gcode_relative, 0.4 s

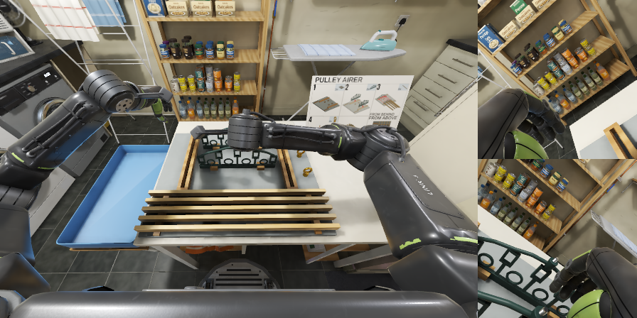R 498 4 176, 27 0 -96, 96 0 27, 34, tips 15 22 124, 21 71 126, 4 71 125, -12 72 122, -27 74 109. L 573 250 224, 28 -1 -96, -96 0 -28, 34, tips 15 -22 124, 21 -71 125, 4 -71 126, -12 -72 122, -27 -74 109. Base. Head 0 50. Camera 100 2 546, 64 0 -77, 0 -100 0

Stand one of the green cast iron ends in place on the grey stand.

T1 G91 G1 X-1.5 Y3.3 Z-42.7 A0.0 B-0.4 C0.6 S32.0
T1 M100 (thumb) 0.0 3.1 0.0
T1 M100 (index) 0.0 -3.3 -0.5
T1 M100 (middle) 0.0 -2.5 0.0
T1 M100 (ring) 0.0 -2.5 0.0
T1 M100 (little) 0.0 -1.9 0.0
T2 G91 G1 X0.0 Y0.0 Z0.0 A0.0 B0.0 C0.0 S34.2
